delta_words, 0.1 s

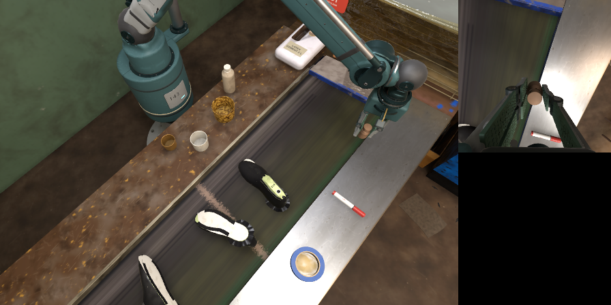R 445 922 515, -1 100 1, 88 2 -47, 36. Camera 1040, -7 90 43, 100 8 0

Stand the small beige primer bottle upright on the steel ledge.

R right 28 down 9 near 45 tipnear 1 tipright 1 close 10
